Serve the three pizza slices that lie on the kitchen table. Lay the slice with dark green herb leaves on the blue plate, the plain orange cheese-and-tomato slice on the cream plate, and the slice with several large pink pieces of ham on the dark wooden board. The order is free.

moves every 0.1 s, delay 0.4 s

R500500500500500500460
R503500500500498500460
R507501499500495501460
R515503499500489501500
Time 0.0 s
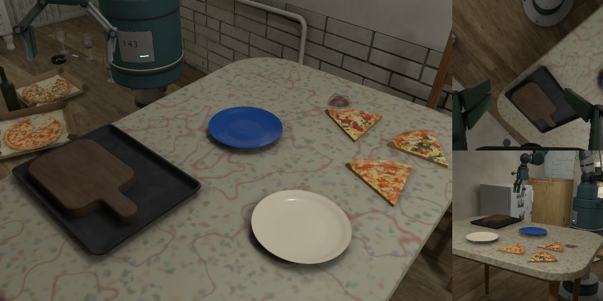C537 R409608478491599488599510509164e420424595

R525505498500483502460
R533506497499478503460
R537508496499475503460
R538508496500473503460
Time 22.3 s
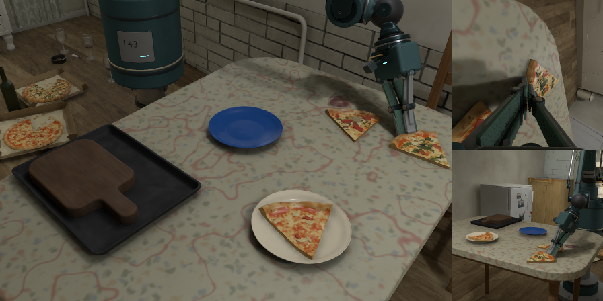C537 R620654479521582447531443424000e521476571

R504455490492500496500
R504460491492500497500
R504469492494500497500
R503481495495500498500
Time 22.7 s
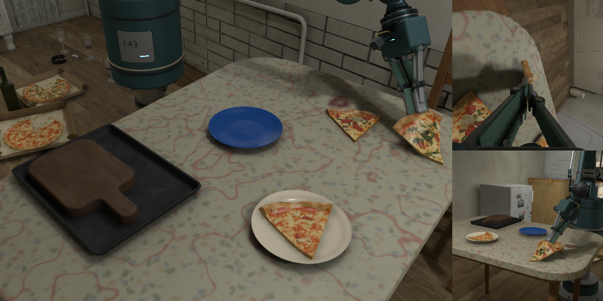C537 R621635477523579443529438427000e514466575

R501490497
hold
R500499500
hold
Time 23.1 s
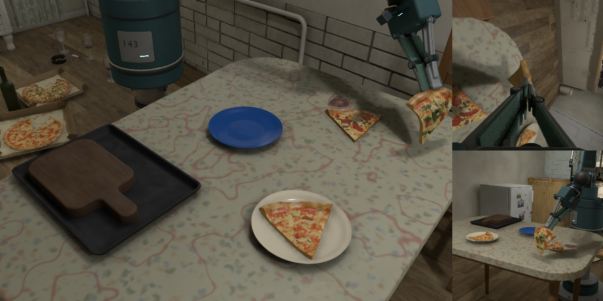C537 R623618473525573437527432432000e507458580

hold
hold
hold
R500499500e497502501
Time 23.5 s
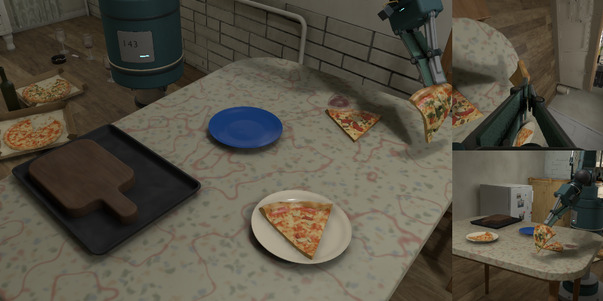C537 R623616472526571435526430434000e506457580

Re495504503
Re494505503
Re493506504
Re491508505
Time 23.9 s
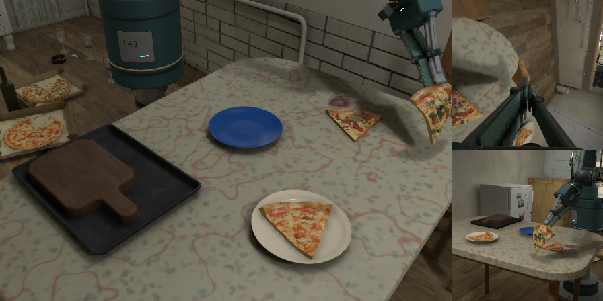C537 R623615472526571434526429434000e506457580

Re491509505
Re491509506
R500499500e490509506
Re491510506
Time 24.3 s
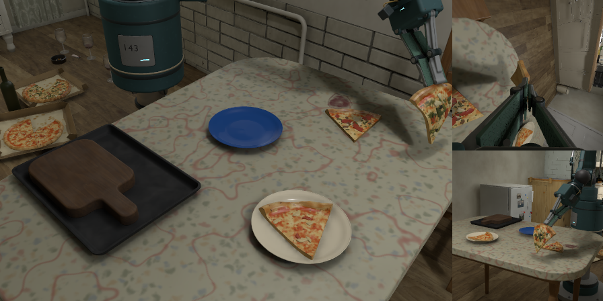C537 R623615472526571435526430434000e504460582

Re490511506
Re490511506
R500500500e490511506
Re491511505
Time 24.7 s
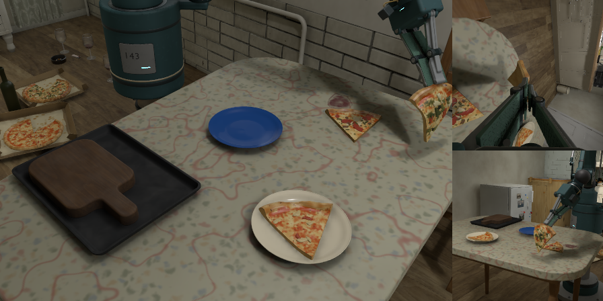C537 R623615472526571435526430434000e500464584

Re491511505
R500500500e492510505
Re495507503
hold
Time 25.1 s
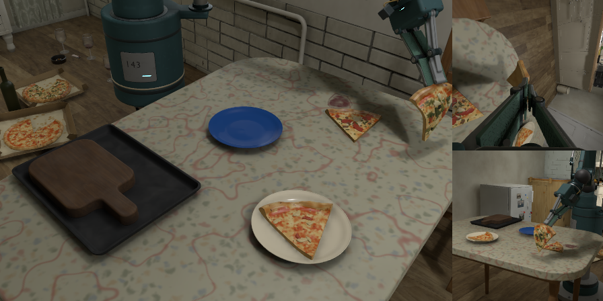C537 R623615472526571435526430434000e496469586

hold
hold
hold
hold
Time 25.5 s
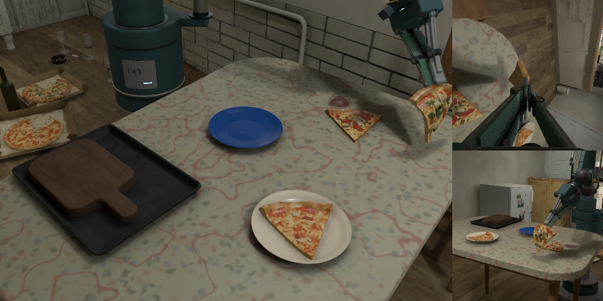C537 R623615472526571435526430434000e493473588

hold
R493500500
R485500499500501500500
R472500498500503500500
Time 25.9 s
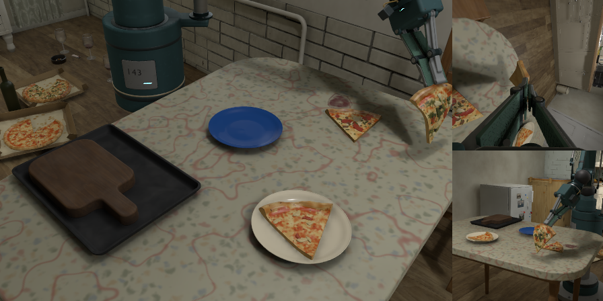C537 R623615472526571434526429434000e493473588

R461500497501505500500
R452499497501506500500
R448500496501506501500
R446500496501507501500
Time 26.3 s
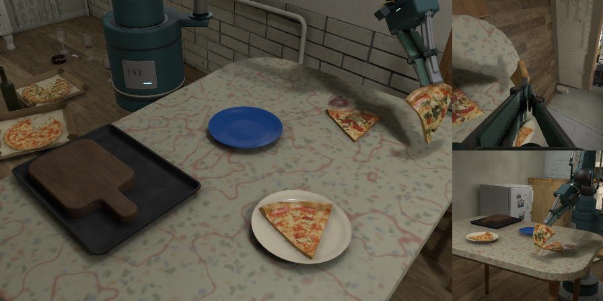C537 R620615472526571434526429434000e492472589

R445500496501507501500
R445499497502507501500
R445500496502508502500
R445500496501508502500
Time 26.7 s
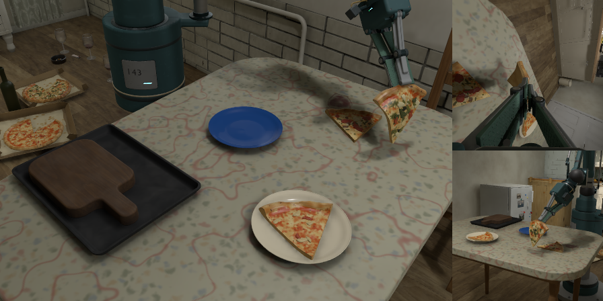C537 R600615471521571433521430432000e482466591

R445500496501507501500
R445499496502507501500
R445499496502508502500
R445500496501508502500
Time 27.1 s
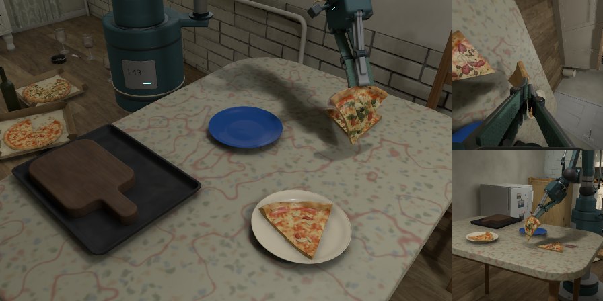C537 R576615469515573433514432428000e471461593

R445500496501508501500
R445500496501508501500
R445499497501508502500
R450499497501507502500
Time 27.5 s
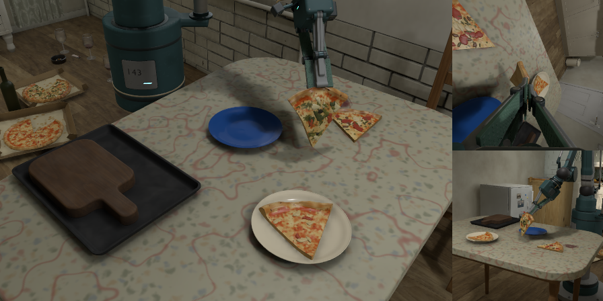C537 R551615468508575434507433426000e460456596

R457499496501506501500
R469500497501505501500
R481500499500504501500
R492500499
